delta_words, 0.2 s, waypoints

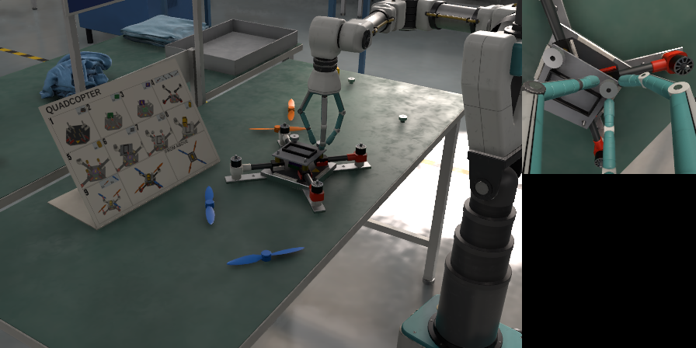R 156 728 1478, 0 100 0, 85 0 -53, 31, tips 0 -22 200, 19 11 200, -19 11 200. Base. Camera 817, 0 49 87, 100 0 0

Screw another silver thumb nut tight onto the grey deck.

R ccw 32 open 1t500500500i500500500m501500500 B500500500
